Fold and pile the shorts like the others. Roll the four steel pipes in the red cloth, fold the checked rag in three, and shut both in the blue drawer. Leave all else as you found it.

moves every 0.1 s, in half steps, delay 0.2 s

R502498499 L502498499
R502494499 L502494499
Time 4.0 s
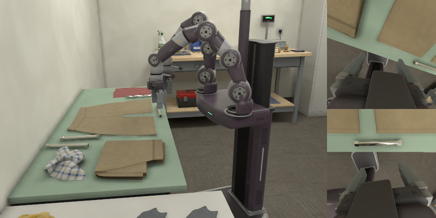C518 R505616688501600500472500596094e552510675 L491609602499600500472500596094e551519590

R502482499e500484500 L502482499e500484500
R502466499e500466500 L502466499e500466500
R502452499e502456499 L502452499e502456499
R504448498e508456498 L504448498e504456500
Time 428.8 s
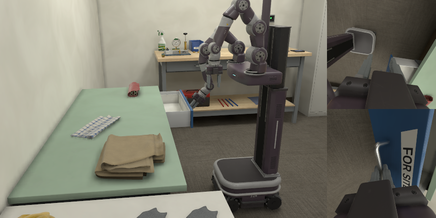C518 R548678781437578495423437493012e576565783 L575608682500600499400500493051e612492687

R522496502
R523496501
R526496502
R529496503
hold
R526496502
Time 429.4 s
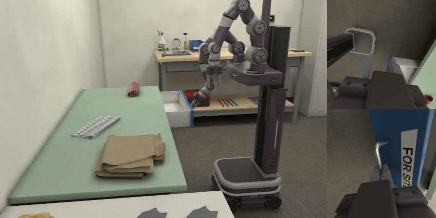C518 R549678781437578495423437493012e576565783 L575608682500600499400500493051e612492687

hold
R524496503
R522496502
hold
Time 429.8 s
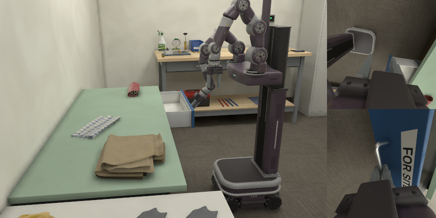C518 R550678781437578495423437493012e576565783 L575608682500600499400500493051e612492687

hold
R523496501
R526496502
R530496502
R535496502
R540496504
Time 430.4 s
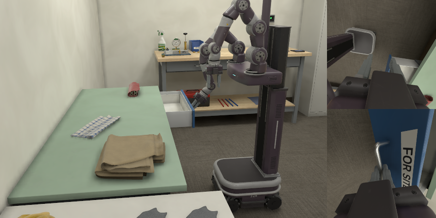C518 R551678781437578495423437493012e577565783 L575608682500600499400500493051e612492687

R543496505
R545496504
R545496504
R547496503
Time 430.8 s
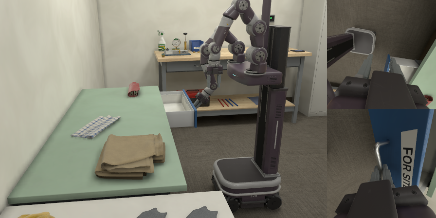C518 R555678781437578495423437492012e577565783 L575608682500600499400500493051e612492687

R547498503
R545498504
R545498504
R542498503e496506502
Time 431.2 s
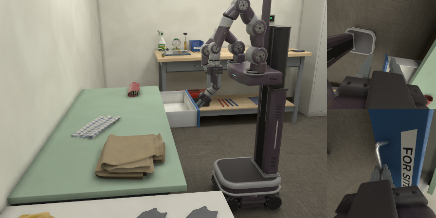C518 R560678782437578495423437493012e579566784 L575608682500600499400500493051e612492687

R537498501e492506502
R532498501
R528498501
hold
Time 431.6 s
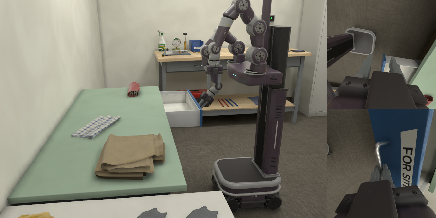C518 R564678782437578495423437493012e578568784 L575608682500600499400500493051e611492687

hold
hold
Re493502499
Re478508500
Re469514501
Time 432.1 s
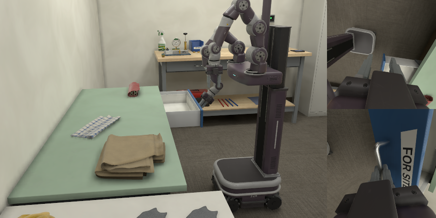C518 R565678782437578495423437493012e578568785 L575608682500600499400500493051e611492687

R521500501e466516500
Re466518500 Le501504502
R521500501e477514499
R522500500e490508498
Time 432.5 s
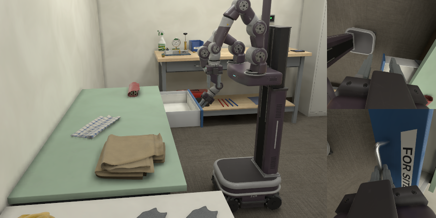C518 R565678782437578495423437493012e572571785 L575608682500600499400500493051e612493687

R528500501e500506500
R534500500e504506500
R537500501e505508502
R539500502e505510502
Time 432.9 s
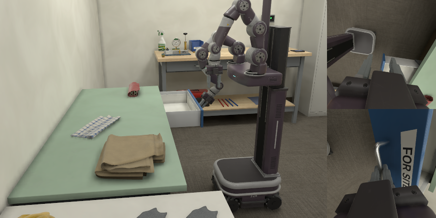C518 R566677782437578495423437493012e569573785 L575608682500600499400500493051e613493687

R544500502e506510503
R547500503e507514505 Le496500500
R547500503
R548500502
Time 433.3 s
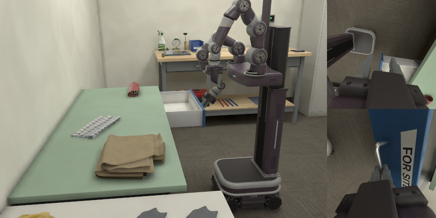C518 R570677783437577495423437493012e570574785 L575608682500600499400500493051e613493687

R547500503
R546500501
R543500500
R540502499
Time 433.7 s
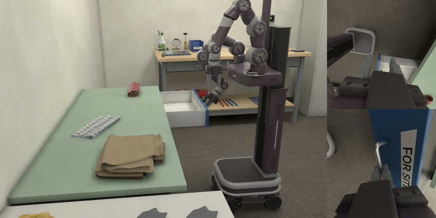C518 R575677783437577495423437493012e572577787 L575608682500600499400500493051e612493687

R536502499e498516510 Le496500500
R531502499e497514508
Re496510505
R522502500
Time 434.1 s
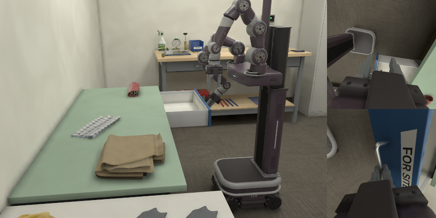C518 R579677783437577495423437493012e573580788 L575608682500600499400500493051e612493687

hold
hold
hold
R517502498
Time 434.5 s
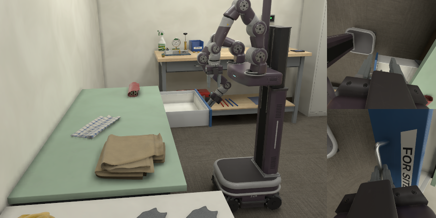C518 R580677784437577495423437493012e573581789 L575608682500600499400500493051e612493687

R512502496
R505502497
R503502496498502496509
R501502497
R501500497496502497510
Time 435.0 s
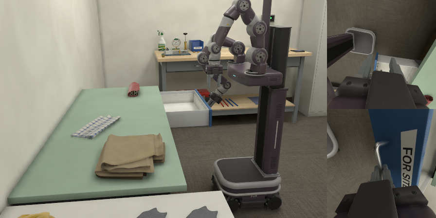C518 R580677784437578496422437493012e572580788 L575608682500600499400500493051e612493687

R502500499
hold
R504498500501500497500
R504498500501500493500
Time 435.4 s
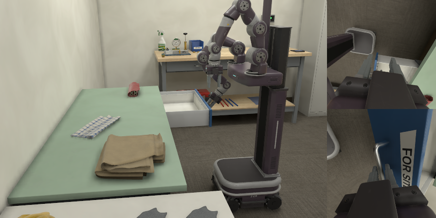C518 R580678783439579495421438494022e572580788 L575608682500600499400500493051e612493687

R504498500501500488500
R504496500502500483500
R507494501502500478500
R509494500501500477500
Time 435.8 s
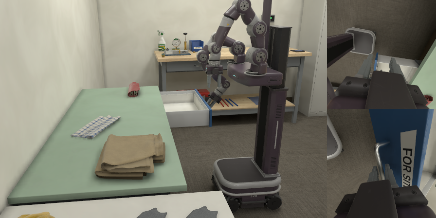C518 R580678783442582495419442494022e571577787 L575608682500600499400500493051e612493687

R507492501501500477500
R505490502501500477500
R507486501501500477500
R507482501502500478500
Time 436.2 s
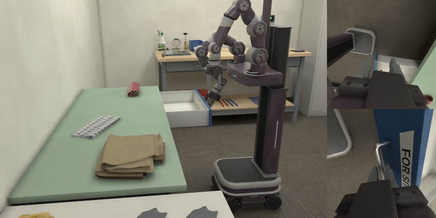C518 R582676783457590496410457493022e567568785 L575608682500600499400500493051e612493687

R506478499503500476500
R506472499503500476500
R507466501502500478500
R505462502501500481500
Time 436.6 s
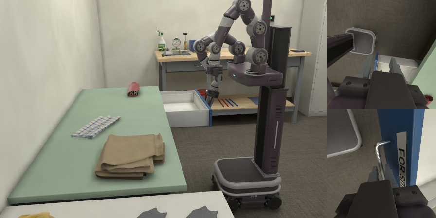C518 R583673783473596498404473493022e565557784 L575608682500600499400500493051e612493687

R503458501501500481500
R501454502501500481503
R497450504501500484500
R497446506500500487500
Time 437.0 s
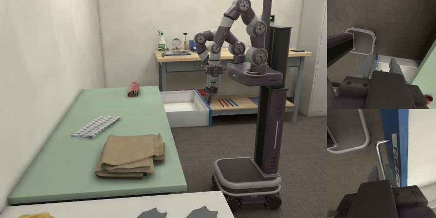C518 R584665784488599499401488493022e565543783 L575608682500600499400500493051e612493687

R495444507501500488500
R490446507501500493509e517438507 Le500498500
R481450507
R472454510502498499509
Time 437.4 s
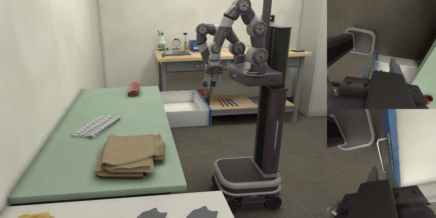C518 R583653785498600499400498493025e569528785 L575608682500600499400500493051e612493687

R461454516
R453454518500500500508
R446456522
R440460523500500500509
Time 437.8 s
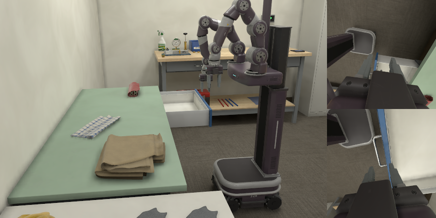C518 R577643787500600500400500492043e574516787 L575608682500600499400500493051e612493687

R439464521e518478513
R437464522500500500507e514484513
R434466525e506488515
R431470527500500500507e497496515
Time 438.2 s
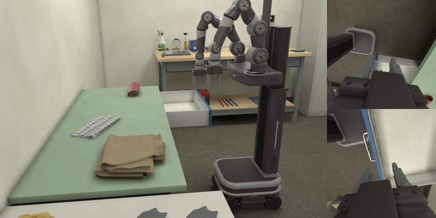C518 R564635792500600500400500492060e579509790 L575608682500600499400500493051e612493687

R424472531
R418472534501500502506
R416472533501500502500
R416472533501500502507
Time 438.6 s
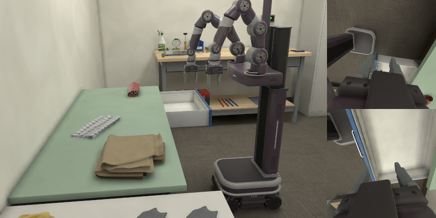C518 R549628798501600499400501492074e579508793 L575608682500600499400500493051e612493687

R425476530
R437482526501500502507
R454486520
R471490513
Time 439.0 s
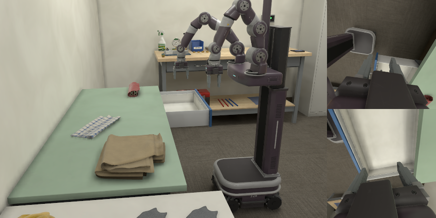C518 R531623805500600500400500492087e575512797 L575608682500600499400500493051e612493687

R487494505
hold
hold
hold
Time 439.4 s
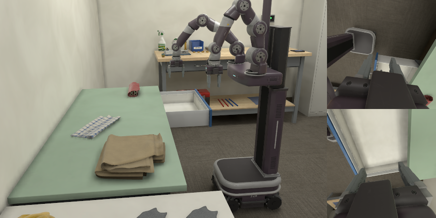C518 R524621808500600500400500492094e572515798 L575608682500600499400500493051e612493687

hold
hold
B506500500
B517499500
B529498500
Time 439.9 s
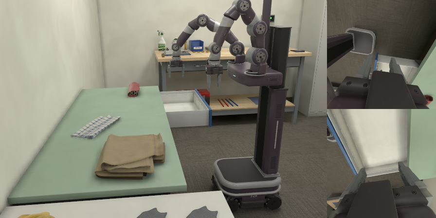C518 R523621808500600500400500492094e572515798 L575608682500600499400500493051e612493687

B539497500
B548497499
B555496499
B560496499
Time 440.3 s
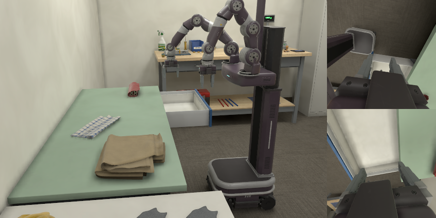C518 R510621808499600500400499492094e561515798 L562608681500600499400499493051e601493687

B562496500
B562496500
B559496499
B554497499
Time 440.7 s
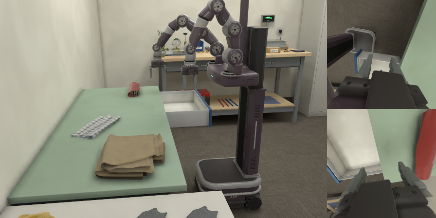C518 R484621808500600500400500492094e536515798 L535608681500600499400500493051e576493687

B547497499
B538498500
B528498500
B516499500
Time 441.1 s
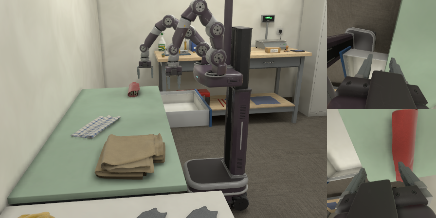C518 R461621808500600500400500492094e513514797 L512608681500600499400500493051e552493686

hold
hold
hold
hold
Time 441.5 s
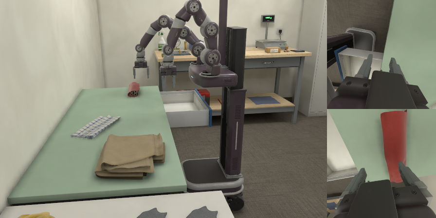C518 R456621808500600500400500492094e505514797 L507608681500600499400500493051e545493686

hold
hold
hold
hold
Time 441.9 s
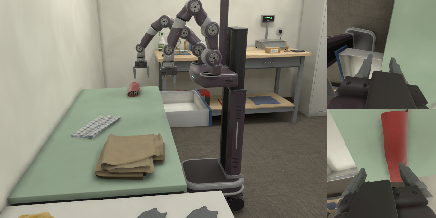C518 R456621808500600500400500492094e504515797 L507608681500600499400500493051e544493686

hold
hold
R497500499
R493502499
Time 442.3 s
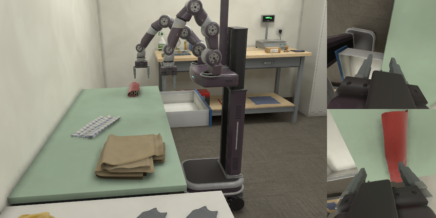C518 R456621808500600500400500492094e504515797 L507608681500600499400500493051e544493686

R486504498
R479504499500502500500
R475506500
R468508499
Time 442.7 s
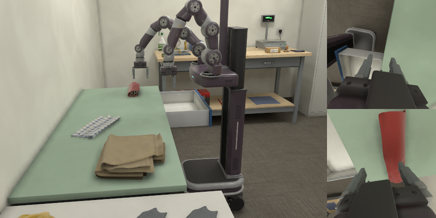C518 R453622808500600500400500493094e503516797 L507608681500600499400500493051e544493686

R465510498500502500500
R466510500
R468510499501502502500
R468510499
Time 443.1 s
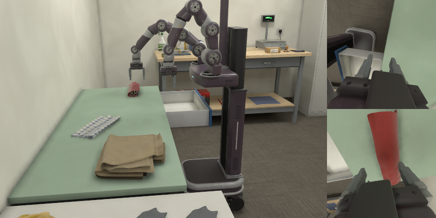C518 R446624808501600500400501494094e499522797 L507608681500600499400500493051e544493686

R470508500
R477506499498502501500
R484504499
R491502500
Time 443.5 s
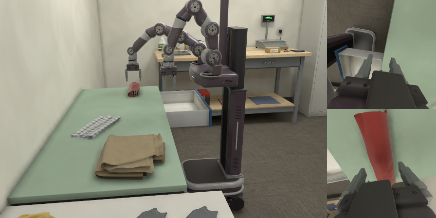C518 R439627808500600500400500495094e495528797 L507608681500600499400500493051e544493686

R496500500501500502500
hold
hold
R502500499
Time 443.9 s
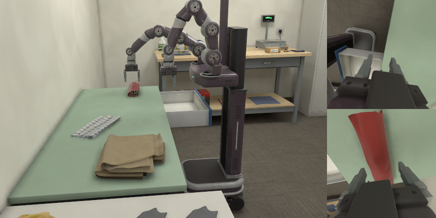C518 R437627808500600500400500496094e493531797 L507608681500600499400500493051e544493686

R500504500
R499510498500498500500
R497514499
R497516499500498500500
R498518501
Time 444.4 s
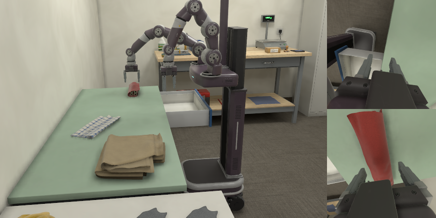C518 R437629808500600500400500495094e493532797 L507608681500600499400500493051e544493686

R498520501500498500500
R500518500
R502518499
R502516499
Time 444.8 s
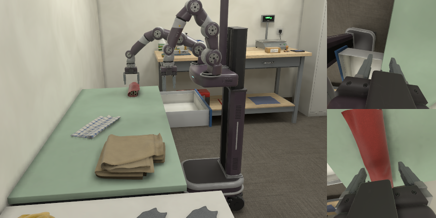C518 R436633808500600500400500494094e491536798 L507608681500600499400500493051e544493686

R502516499
R502518499
R502520499
R502520499
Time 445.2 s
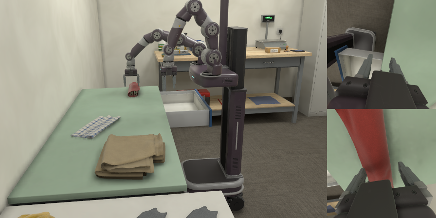C518 R436637808500600500400500494094e490539798 L507608681500600499400500493051e544493686

R502518499
R503518501
R503516501
R502514499501500502500
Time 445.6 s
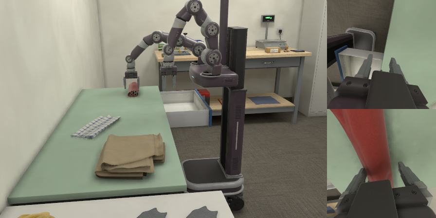C518 R436642808501600500400501494094e489542798 L507608681500600499400500493051e544493686

R502512499
R502510499
R502506499
R502502499
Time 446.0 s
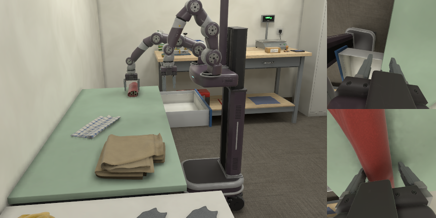C518 R436646808500600500400500494094e489544798 L507608681500600499400500493051e544493686

hold
hold
R503498501500500500495
R504498500500500500490
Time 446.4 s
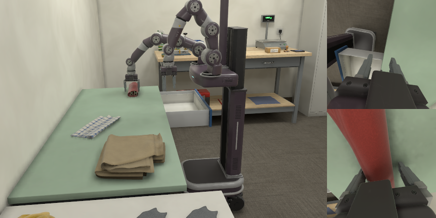C518 R436647808500600500400500494094e489545798 L507608681500600499400500493051e544493686

R506498499
R507498501500500500494
R509498500
R512500501500500500495
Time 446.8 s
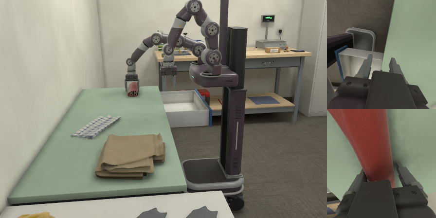C518 R436647808500600500400500494078e489545798 L507608681500600499400500493051e544493686

R512500501
R509498500500500500494
R506496499
R504498500
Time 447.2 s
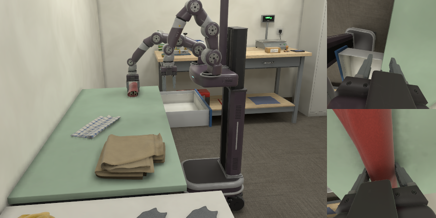C518 R438647808500600500400500494067e489544798 L507608681500600499400500493051e544493686

R504498500
R504498500500500500494
hold
hold
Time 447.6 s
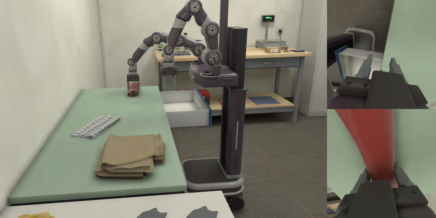C518 R439647808500600500400500494061e490543798 L507608681500600499400500493051e544493686

hold
R502498499500500500494
hold
R503498501500500500494
hold
